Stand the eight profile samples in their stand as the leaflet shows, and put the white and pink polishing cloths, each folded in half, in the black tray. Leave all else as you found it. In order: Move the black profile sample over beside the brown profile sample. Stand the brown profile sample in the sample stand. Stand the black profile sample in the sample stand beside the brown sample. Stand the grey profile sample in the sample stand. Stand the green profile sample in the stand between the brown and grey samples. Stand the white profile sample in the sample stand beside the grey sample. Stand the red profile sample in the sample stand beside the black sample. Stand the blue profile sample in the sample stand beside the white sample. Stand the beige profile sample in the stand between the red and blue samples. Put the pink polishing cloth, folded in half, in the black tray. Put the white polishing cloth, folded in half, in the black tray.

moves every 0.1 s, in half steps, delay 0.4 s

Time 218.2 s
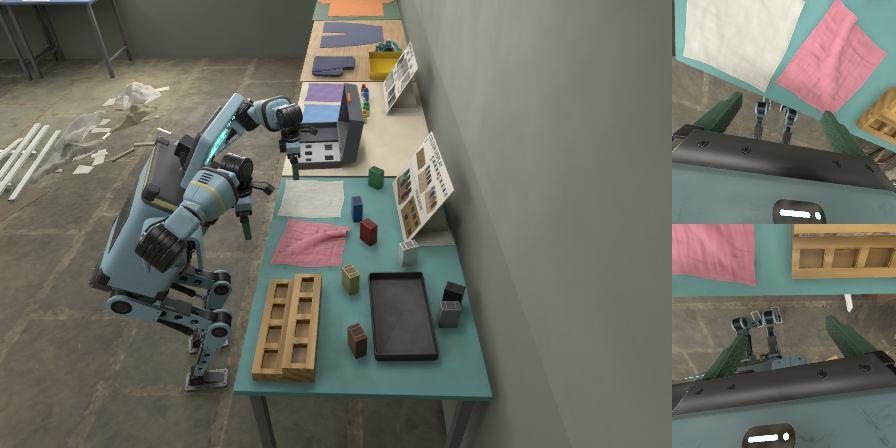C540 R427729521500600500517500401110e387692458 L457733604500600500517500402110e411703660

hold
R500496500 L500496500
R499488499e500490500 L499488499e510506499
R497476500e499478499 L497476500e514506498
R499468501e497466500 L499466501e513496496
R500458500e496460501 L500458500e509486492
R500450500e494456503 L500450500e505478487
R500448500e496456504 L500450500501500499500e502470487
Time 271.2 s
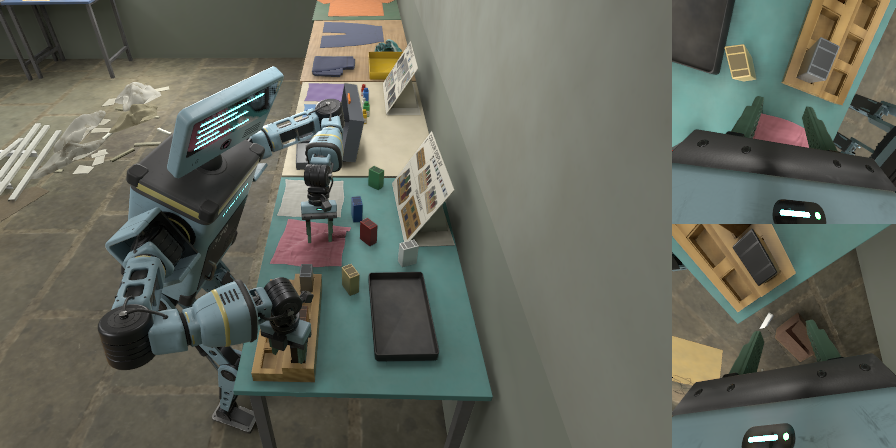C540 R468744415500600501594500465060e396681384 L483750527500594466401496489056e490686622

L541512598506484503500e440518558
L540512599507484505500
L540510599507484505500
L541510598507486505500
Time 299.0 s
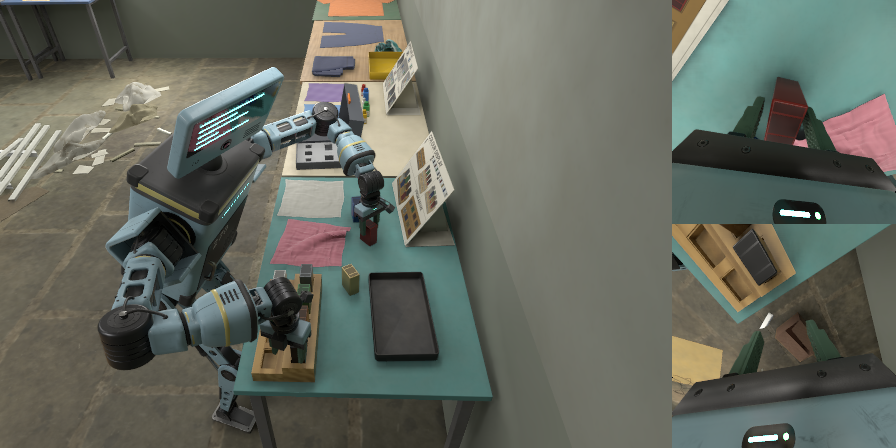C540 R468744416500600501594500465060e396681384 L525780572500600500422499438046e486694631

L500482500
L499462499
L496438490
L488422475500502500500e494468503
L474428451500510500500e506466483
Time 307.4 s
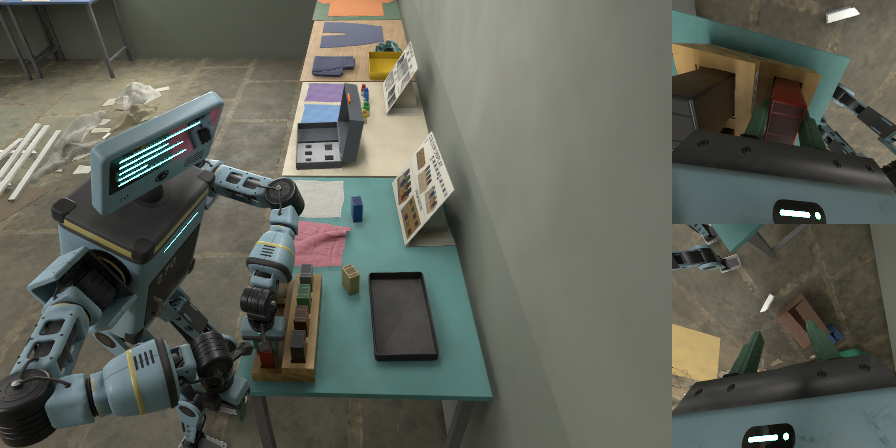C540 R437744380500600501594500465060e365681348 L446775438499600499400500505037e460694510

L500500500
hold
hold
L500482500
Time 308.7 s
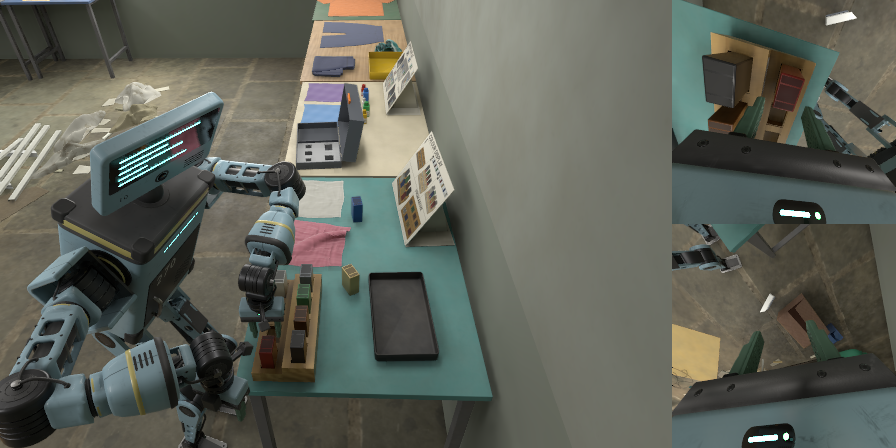C540 R436744379500600501594500465060e365681348 L447758442500600499400500497053e461684515

L543500602500442500500e507488599
L543500602500444500500e500486600
L540502602501444501500e495492597
L541502601501444501503e491496596
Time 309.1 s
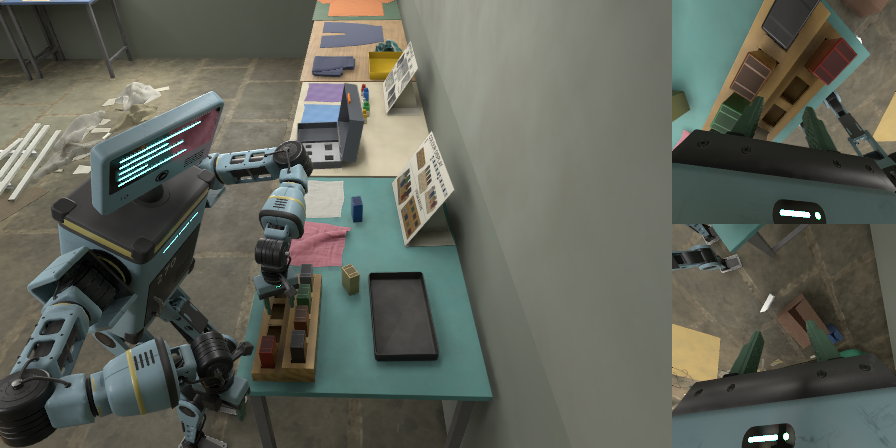C540 R437744380500600501594500465060e365681348 L456755462500600499409499459056e466678534

L543498599500444500500e482498598
L540502602500444500500e476502598
L541500604500442500500e471504595
L541500601500444500500e468510587
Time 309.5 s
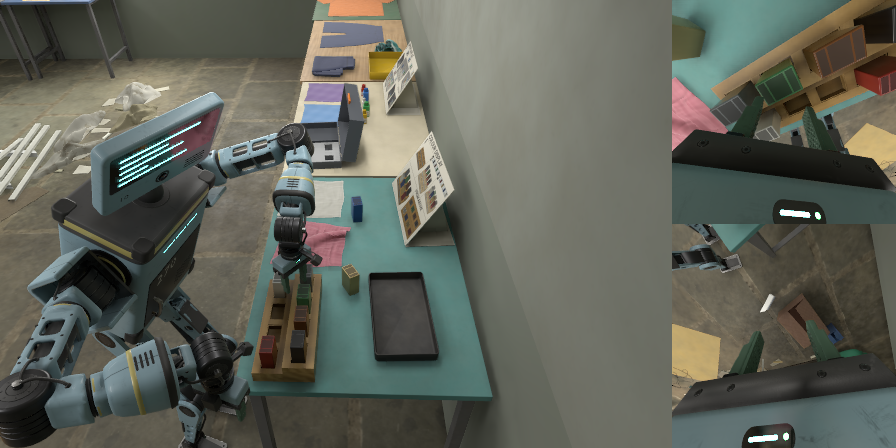C540 R437744380500600501594500465060e365681348 L464755482500600499431499428056e466676556

L541500601501444501500e464510582
L541500601501444501503e462512576
L541498601500444500500e457514575
L541500601501444499500e458516566
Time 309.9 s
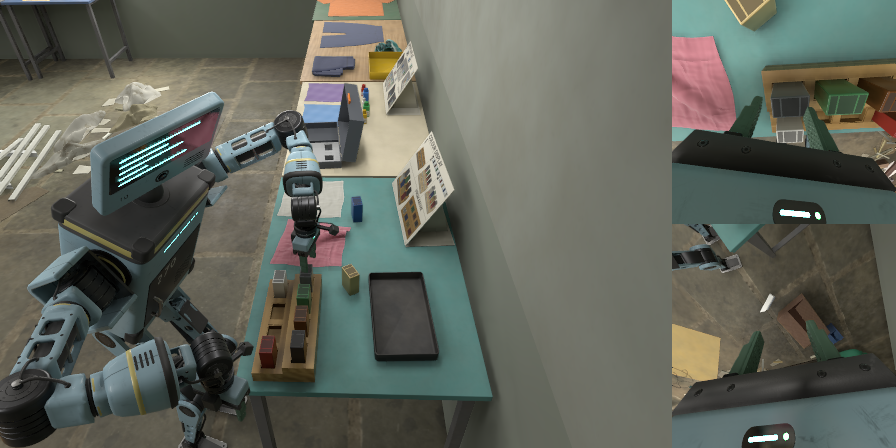C540 R437744380500600501594500465060e365681348 L474755507500600498474498404059e461676578

L543502602501444501500e459528562
L543502602501444501500e461534555
L541498601501442499500
L540502602500442500503
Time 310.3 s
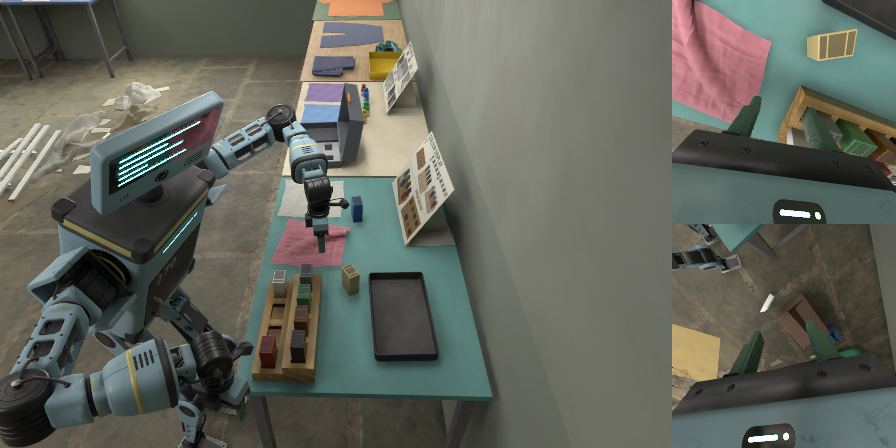C540 R437744380500600501594500465060e365681348 L484754529501600498516498401062e452679596

L541498601500444500500
L543500602501444501500
L543500599501444501500
L541500601501444499500e485506514
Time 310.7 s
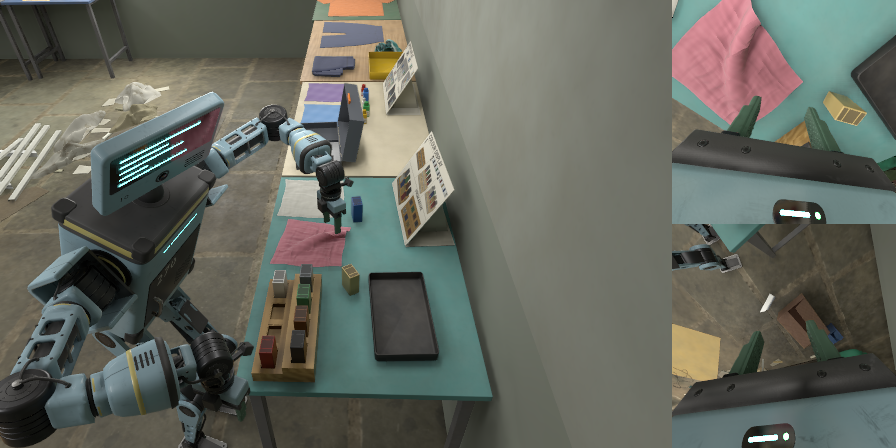C540 R437744380500600501594500465060e365681348 L493755551501600499557499418062e443685608

L541500601501444499500e490502510
L541500601500444500500
L541504601500444500500
L540504596501444499503
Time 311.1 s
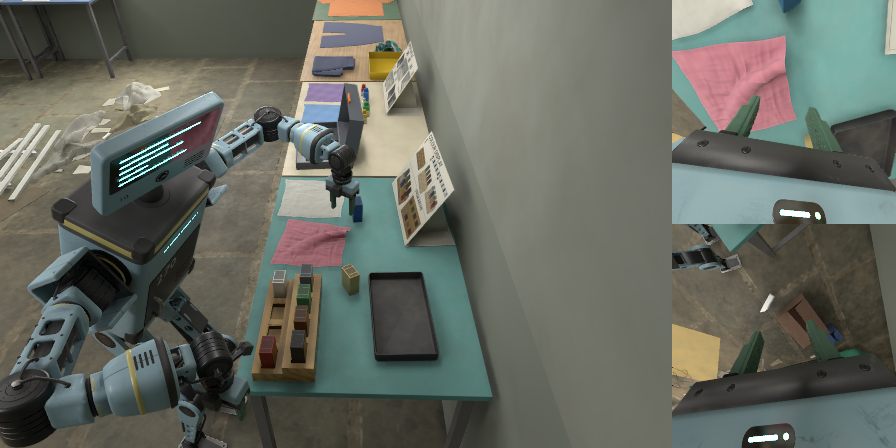C540 R437744380500600501594500465060e365681348 L502755574500600499586500449065e437689614

L534522581503452500500
L526540560501466501500
L516546535501482499500
L507538513
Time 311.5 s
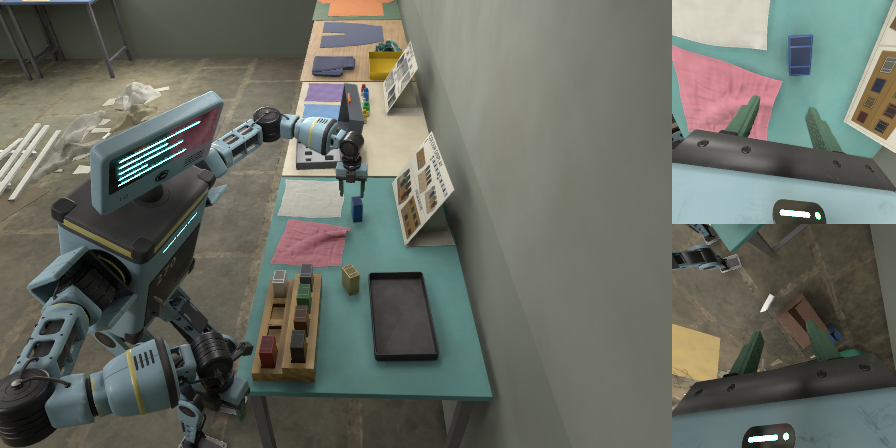C540 R437744380500600501594500465060e365681348 L511755596500600499599500490065e436690615

L501522501
hold
hold
hold
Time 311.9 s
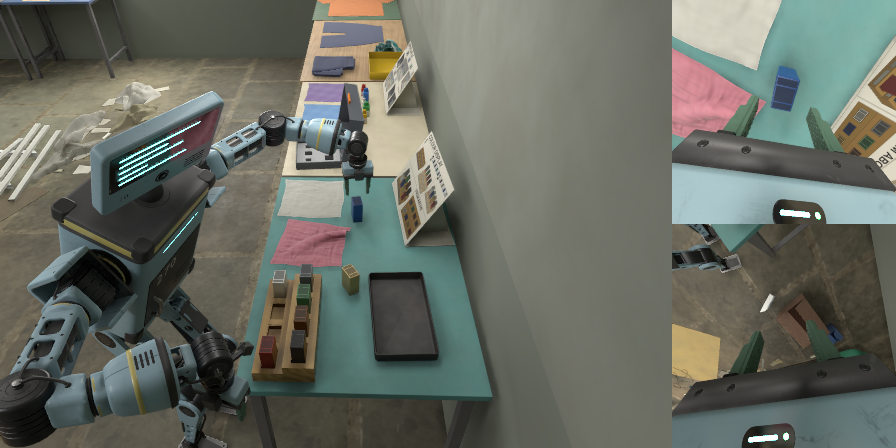C540 R437744380500600501594500465060e365681348 L516763607500600500599500512068e440693612

L500516503499500501491
L498534504
L498552504
L500560503
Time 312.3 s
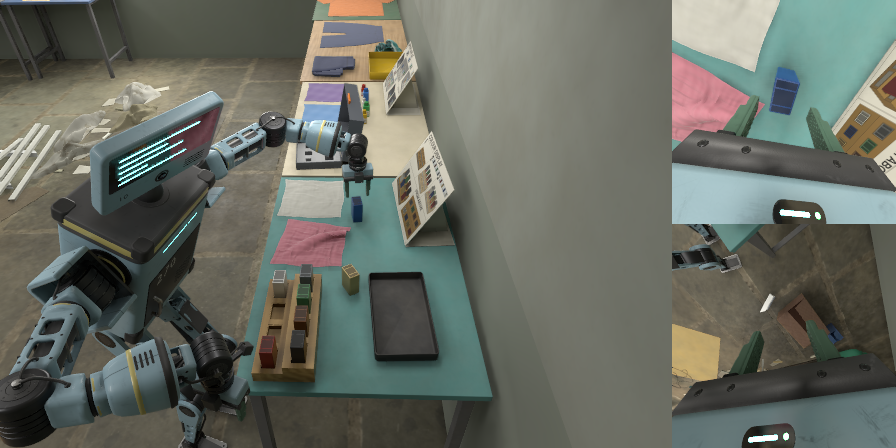C540 R437744380500600501594500465060e365681348 L516765607500600500599500512068e440694612

L501554501
L501538501
L500518500
L500506500
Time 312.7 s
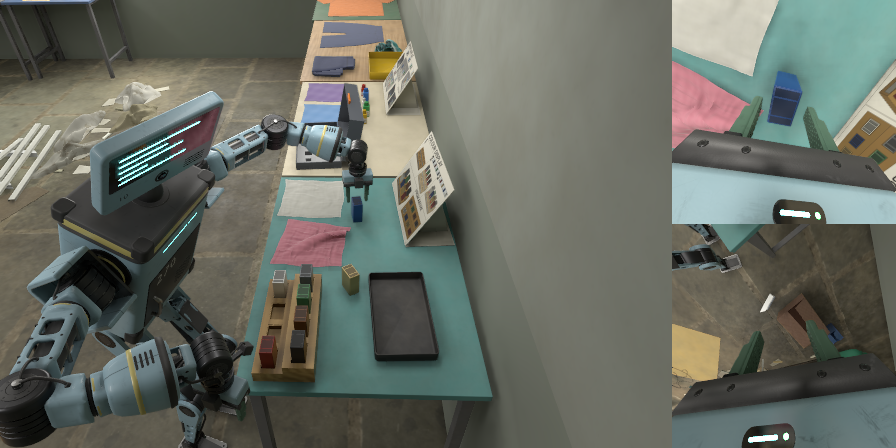C540 R437744380500600501594500465060e365681348 L516773608500600500599500512059e441696611

hold
L500500500500500500460
L500498500500500500460
L500498500500500500460
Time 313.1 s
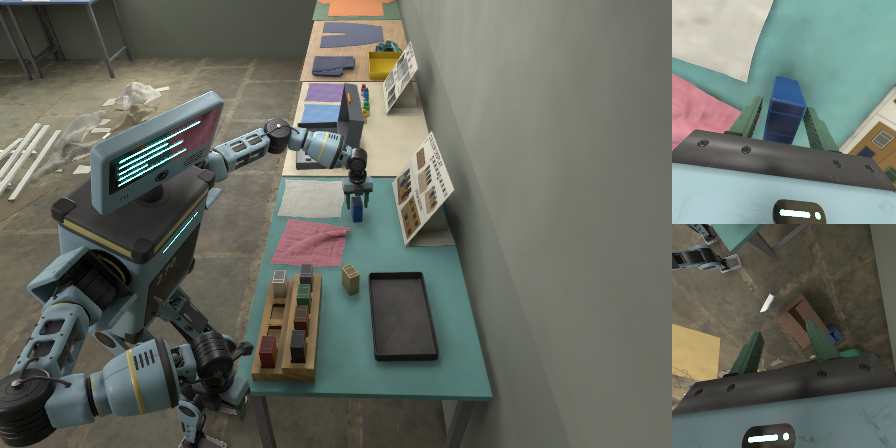C540 R437744380500600501594500465060e365681348 L516780608500600500599500512059e443699610

L500500500500500500460
L500500500500500500490
L500500500500500500490
L500500500500500500490
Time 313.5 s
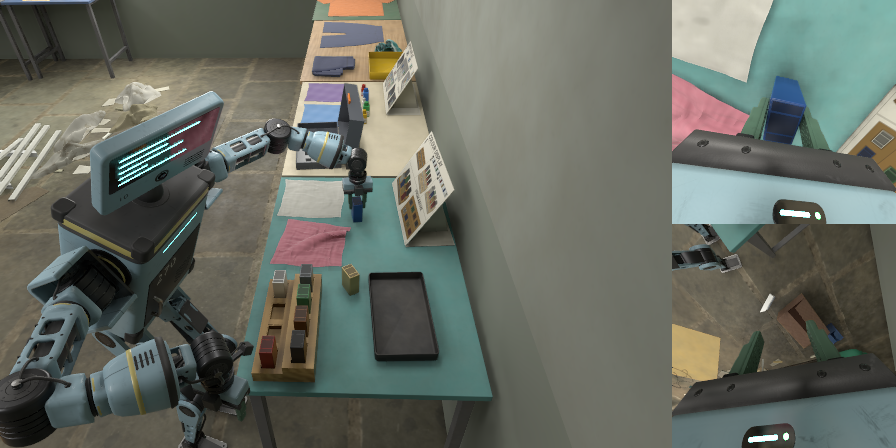C540 R437744380500600501594500465060e365681348 L516780608500600500599500512037e443699610

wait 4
L500484500
L499462499
L496436490
L491422481500504500500
L480424464500524500500
L471434448500546500500
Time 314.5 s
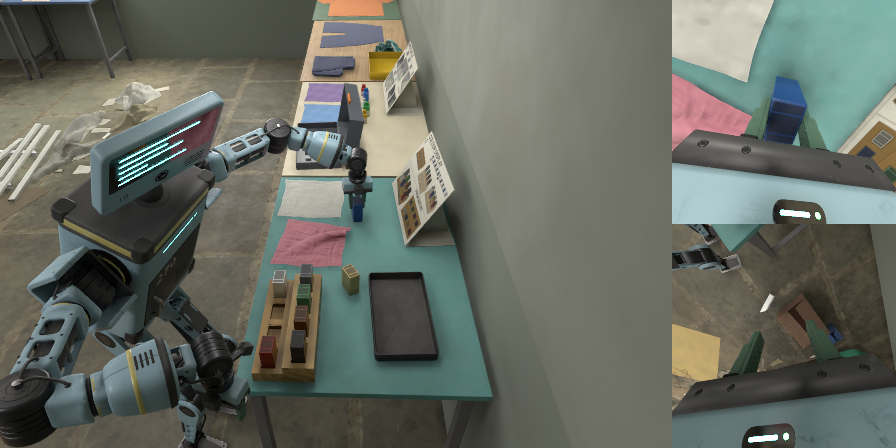C540 R437744380500600501594500465060e365681348 L516779608500600500599500512037e443699610

L463446433501558501500
L459452423500560503500
L458454419499560501500e490486510
L458456419499560501500e491484505
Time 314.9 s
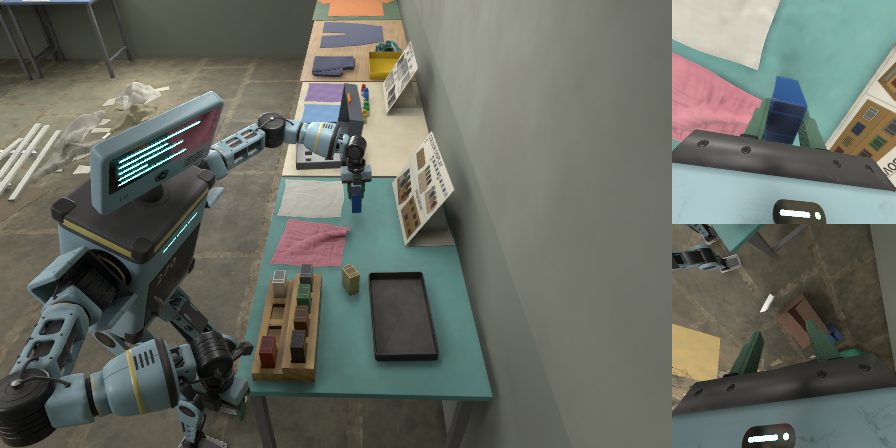C540 R437744380500600501594500465060e365681348 L515766605500600500600500508037e438695614

L457456418500560500500
L457456418500560500500
L458458419499558501500
L458460416499560501500
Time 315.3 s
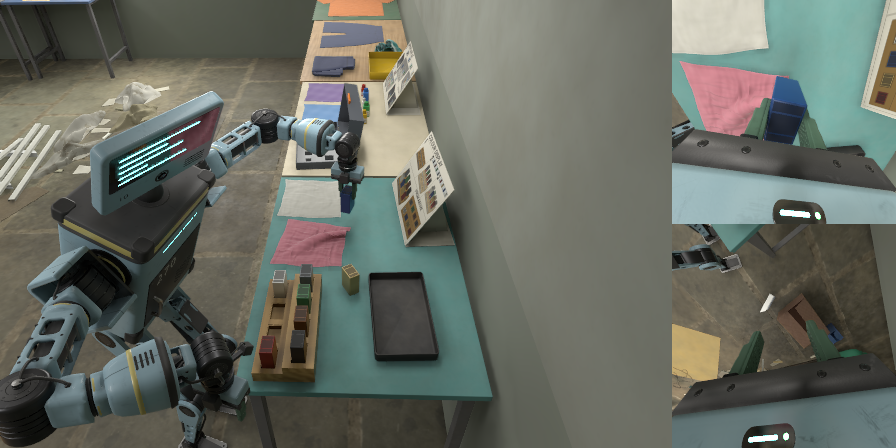C540 R437744380500600501594500465060e365681348 L505753588500600500592500460037e434692617

L458466416499560501500
L457470418500560500500e521476478
L457476418500560500500e524472475
L457480418500558500500
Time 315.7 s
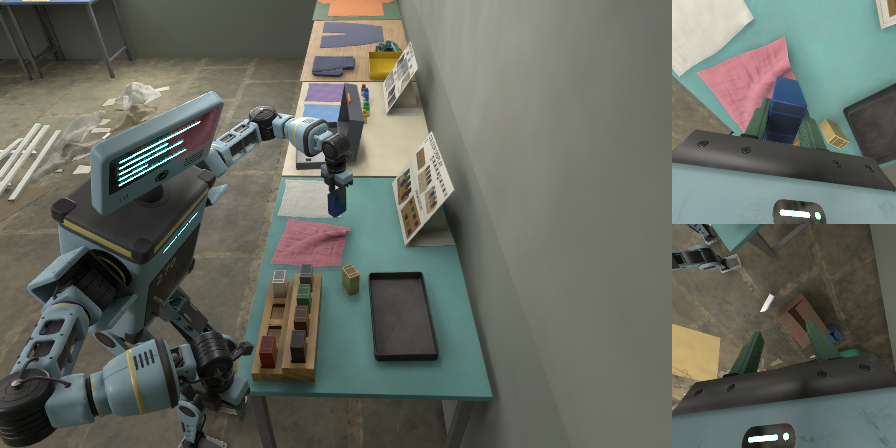C540 R437744380500600501594500465060e365681348 L496743570500600500565500424037e434690617

L458486419499558501500
L458492419500560503500
L459498421501560501500
L459502421500558500500e534478457
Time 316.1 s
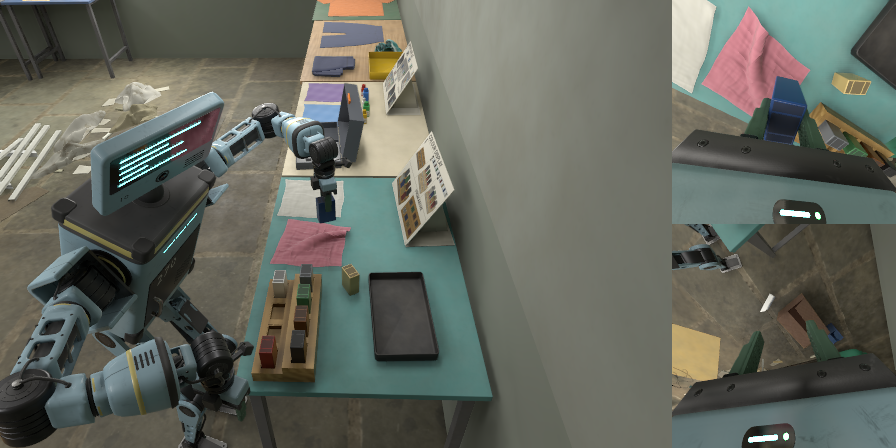C540 R437744380500600501594500465060e365681348 L486736552500600500524500403037e438685613

L459504421499558499500e534478452
L458510422500558500500e536482448
L456516420499560501500e539490439
L459518421499560501500e538492438
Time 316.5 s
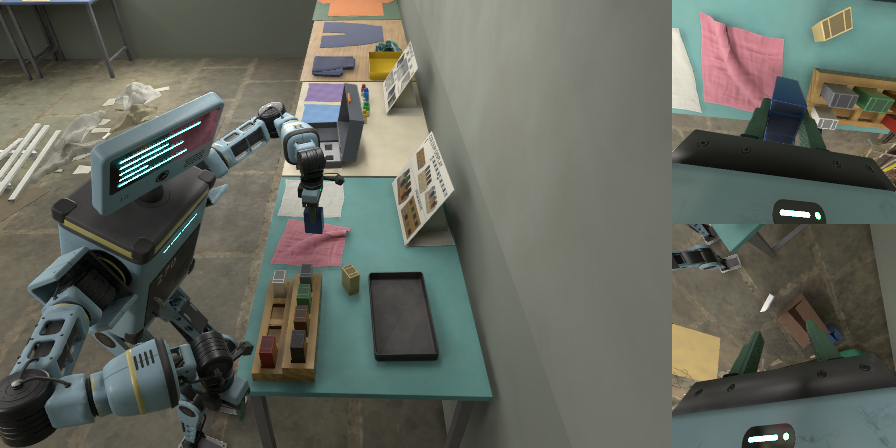C540 R437744380500600500594500465060e365681348 L477734534500600501479501402037e445681605

L459520421500560500500
L458526419500560500500
L459522418500558500500
L458524419500558500500e530500415
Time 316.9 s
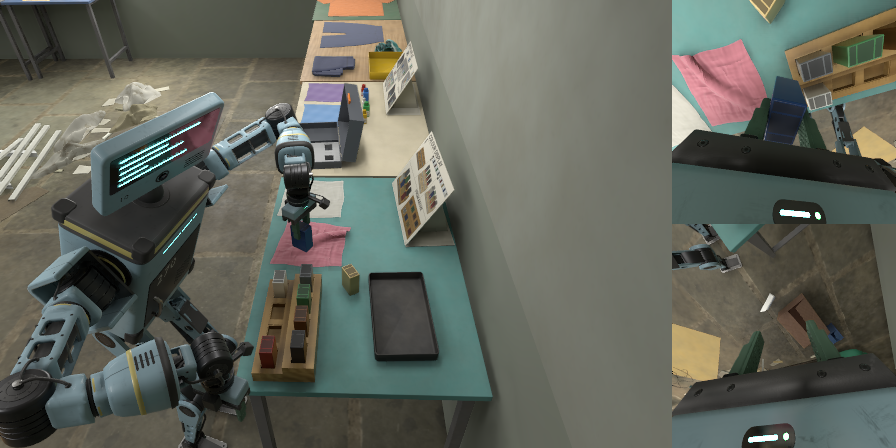C540 R436744380500600501594500465060e365681348 L467737517500600501438500421037e454677593

L458524419500560500500e523500410
L459526423499558501500
L467538438499546501500
L478556455500532500500
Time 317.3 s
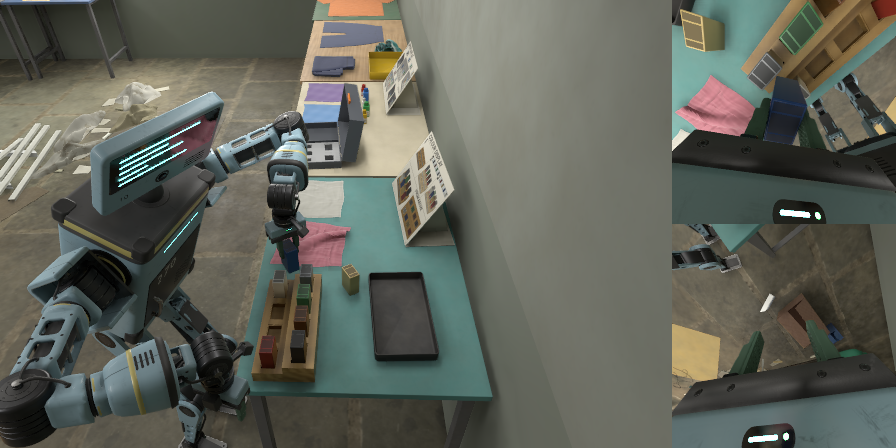C540 R437744380500600500594500465060e365681348 L459741501500600501412500452037e462677576

L490572477499518499500
L497578494e508540482
L500566500e506532492
L500546500e503524492
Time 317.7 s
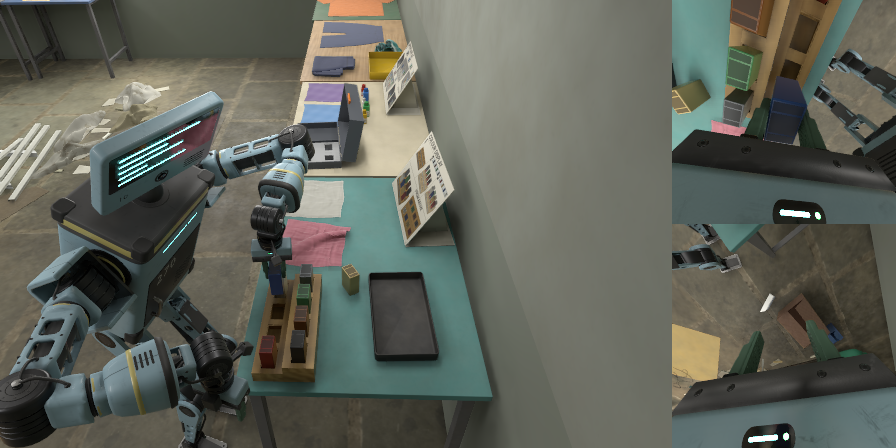C540 R437744379500600501594500465060e365681348 L449748483499600501400499497037e467679557

L500522500
hold
hold
L501500501
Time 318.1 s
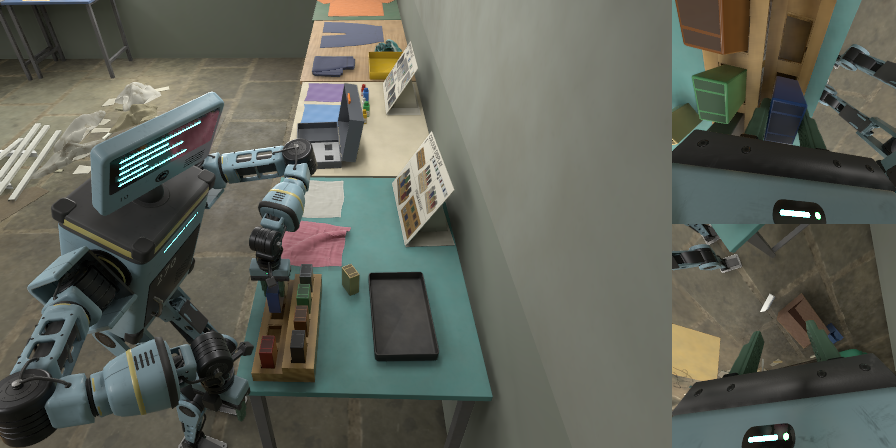C540 R437744380500600501594500465060e365681348 L448764480500600500400500505037e469688551

hold
hold
L499502501
L498506504
L498508504501500501500
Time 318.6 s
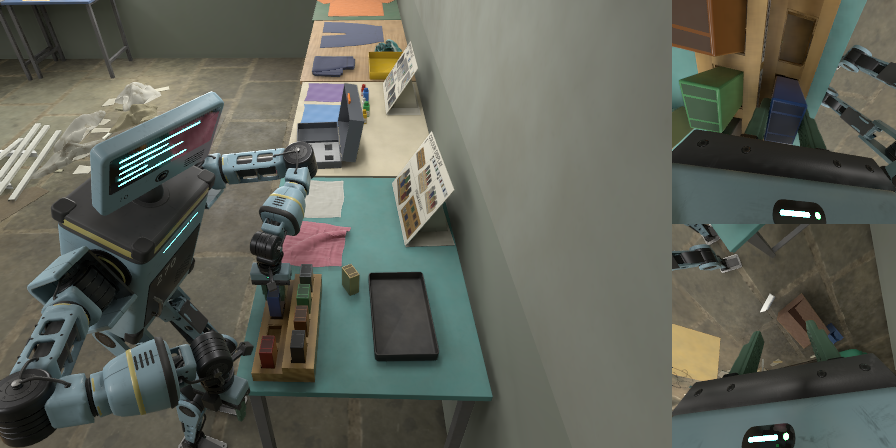C540 R437744380500600501594500465060e365681348 L448767480500600500400500505037e469689551

L498510504
L500510503
L501510501
L500510500
L500512500
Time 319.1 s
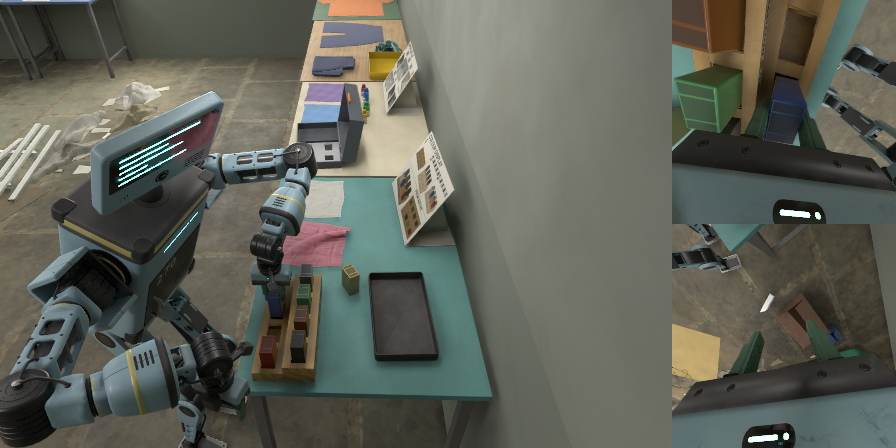C540 R437744380500600501594500465060e365681348 L448768481500600500400500505037e469690551

L500512500
L500510500
L500510500
L500512500
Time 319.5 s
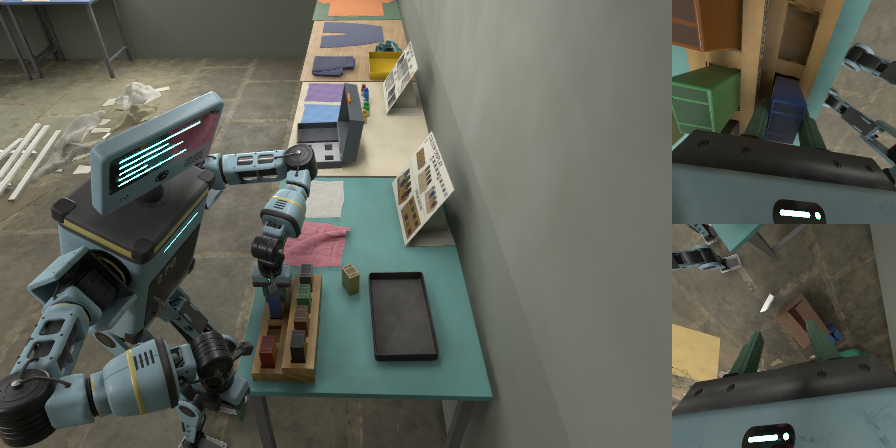C540 R437744380500600501594500465060e365681348 L447770481499600500400499505037e469692551

L500512500
L500510500
L500508500
L500506500
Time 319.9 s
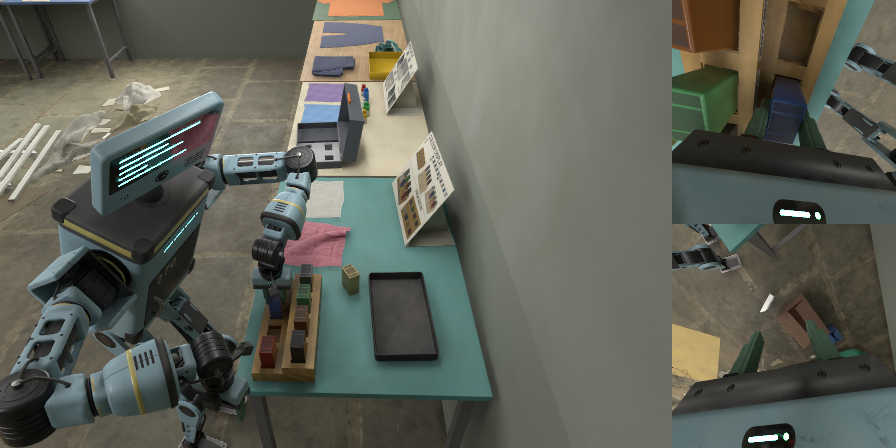C540 R437744380500600501594500465060e365681348 L448773481499600500400499505037e469693551

hold
L500500500
hold
hold
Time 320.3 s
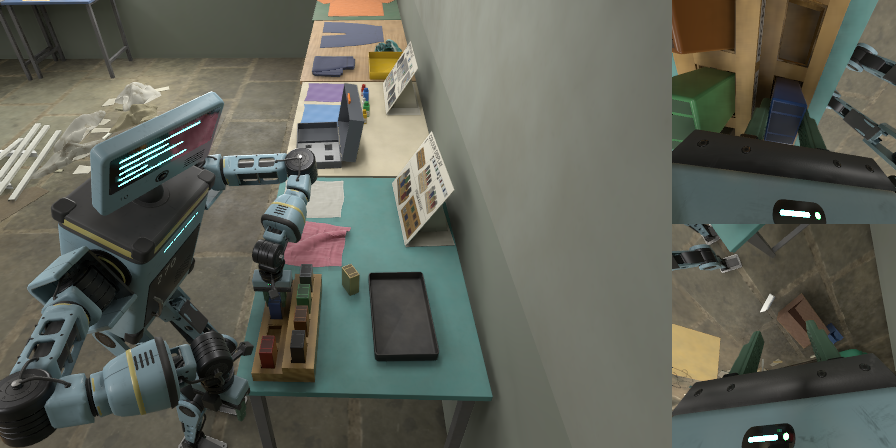C540 R437744380500600501594500465060e365681348 L448775481499600500400499505037e469694551

hold
hold
hold
L500500500500500500516
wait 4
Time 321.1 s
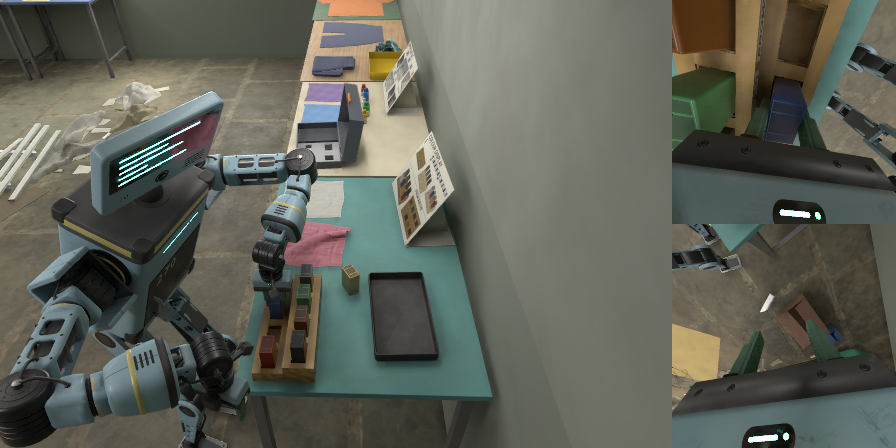C540 R437744380500600501594500465060e365681348 L448775481499600500400499505037e469695551

hold
L500482500
L500462500
L503436500
L508418506500498500503
L535422520500490500500
